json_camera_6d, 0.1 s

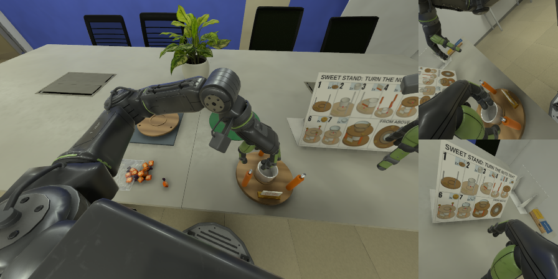R 439 29 338, 0 64 77, 77 -49 41, 96, tips 15 -12 123, 24 105 124, 6 106 125, -10 40 69, -22 39 66. L 125 62 387, 3 64 77, -97 -16 17, 36, tips 15 -21 124, 23 -73 125, 7 -73 125, -10 -40 66, -21 -39 60. Base. Head 20 50. Camera 509, 0 -64 -77
{"right": {"position": [0.439, 0.029, 0.338], "rotation": [-0.639, -0.593, 0.491, 0.770, -0.490, 0.410], "gripper": 0.096, "thumb": [0.015, -0.012, 0.123], "index": [0.024, 0.105, 0.124], "middle": [0.006, 0.106, 0.125], "ring": [-0.010, 0.040, 0.069], "little": [-0.022, 0.039, 0.066]}, "left": {"position": [0.125, 0.062, 0.387], "rotation": [-0.234, 0.752, -0.616, -0.972, -0.159, 0.174], "gripper": 0.036, "thumb": [0.015, -0.021, 0.124], "index": [0.023, -0.073, 0.125], "middle": [0.007, -0.073, 0.125], "ring": [-0.010, -0.040, 0.066], "little": [-0.021, -0.039, 0.060]}, "base": [0.000, 0.000, 0.000], "head": [0.351, 0.879]}

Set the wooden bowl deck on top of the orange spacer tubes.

{"right": {"position": [0.439, 0.029, 0.338], "rotation": [-0.639, -0.593, 0.490, 0.769, -0.490, 0.410], "gripper": 0.096, "thumb": [0.015, -0.012, 0.123], "index": [0.024, 0.104, 0.124], "middle": [0.006, 0.105, 0.125], "ring": [-0.010, 0.041, 0.066], "little": [-0.022, 0.038, 0.060]}, "left": {"position": [0.125, 0.062, 0.387], "rotation": [-0.234, 0.752, -0.616, -0.972, -0.159, 0.174], "gripper": 0.036, "thumb": [0.015, -0.021, 0.124], "index": [0.023, -0.072, 0.125], "middle": [0.007, -0.072, 0.125], "ring": [-0.010, -0.041, 0.066], "little": [-0.021, -0.039, 0.060]}, "base": [0.000, 0.000, 0.000], "head": [0.351, 0.879]}
